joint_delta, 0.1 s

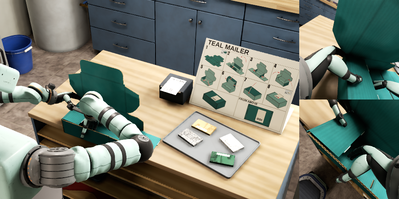R joints 66 39 -60 105 89 -95 100, 451 -27 27, -38 18 -91, 92 15 -36, 66, tips 13 -5 104, 17 75 106, 4 73 104. L joints 51 53 -55 105 52 -34 123, 546 66 69, 8 -91 -42, -95 -20 26, 74, tips 14 2 104, 18 -87 105, 3 -83 106. Torso joints 257. Base. Camera -513 -867 1178, 68 39 -62, 48 -88 -2

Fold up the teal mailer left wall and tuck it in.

R495497499492501504493503t499501500i500502500m499508501 L499499499499497501498499t493500499i500502499m500500501 B500500500
